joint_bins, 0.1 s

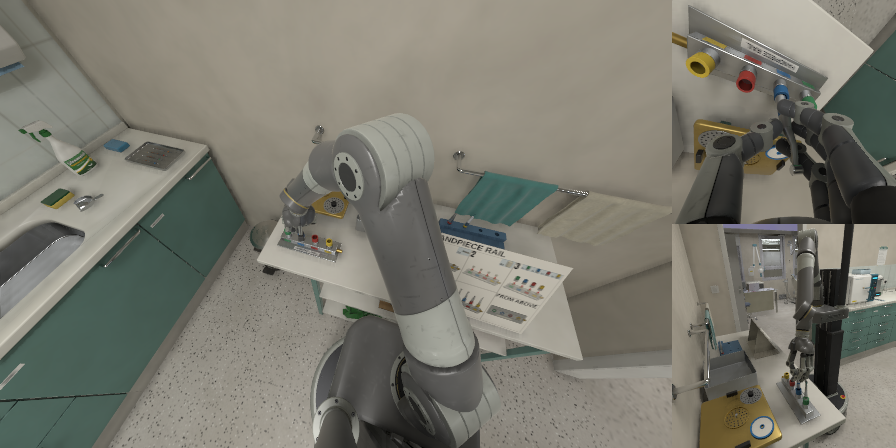R joints -47 38 7 106 -29 20 -46, 450 489 158, 25 24 -94, -43 90 11, 10, tips 0 -13 175, 30 0 175, 0 19 179, -30 -1 175. Torso joints 845. Base. Camera 8 180 903, 54 19 -82, 33 -95 0

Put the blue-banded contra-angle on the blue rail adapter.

129 128 129 128 128 127 128 0 128 128 128 128 128 128 128 128 128 128 128 128 128 128 128 128
